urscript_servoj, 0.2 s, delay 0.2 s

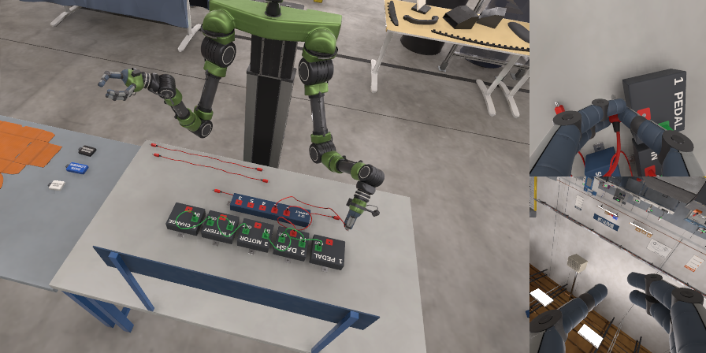R joints 24 19 141 137 46 91, 545 -474 519, 92 -31 22, 38 80 -47, 23, tips 0 -21 145, 12 19 146, -12 20 147. L joints 36 27 99 37 -87 140, 603 493 113, 20 -3 -98, 94 -26 20, 0, tips 0 9 145, 12 0 143, -12 -14 148. Torso joints 587. Base. Camera 1325 208 1203, -63 -8 -78, -22 97 8
servoj([0.4266, 0.3343, 2.4635, 2.3931, 0.8092, 1.5928]) # right
rq_move(208) # right
set_thumb([0.000, -0.021, 0.145]) # right
set_index([0.012, 0.019, 0.146]) # right
set_middle([-0.012, 0.020, 0.147]) # right
servoj([0.6290, 0.4682, 1.7206, 0.6450, -1.5128, 2.4358]) # left
rq_move(255) # left
set_thumb([0.000, 0.009, 0.145]) # left
set_index([0.012, 0.000, 0.143]) # left
set_middle([-0.012, -0.014, 0.148]) # left
set_torso([0.587])
set_base([0.000, 0.000, 0.0000])

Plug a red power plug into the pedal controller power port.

rq_move(209) # right
servoj([0.6549, 0.6453, 1.3946, 0.8647, -1.5360, 2.6131]) # left
set_thumb([0.000, 0.001, 0.141]) # left
set_index([0.012, 0.001, 0.142]) # left
set_middle([-0.012, 0.002, 0.141]) # left
set_base([0.000, 0.000, 0.0004])
